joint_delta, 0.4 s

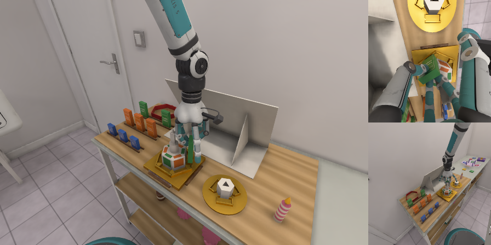R joints 29 48 105 -7 30 -137, 488 -251 132, -8 -3 -100, -41 91 1, 15, tips 0 -17 146, 89 -29 145, 9 12 147, -9 12 146, -89 -29 145. Torso joints 874. Base. Camera 107 -462 497, 71 44 -55, 52 -86 -2

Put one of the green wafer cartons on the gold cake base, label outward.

R498500502500498502485t501510494i500500500m499491496r499493497l500500500
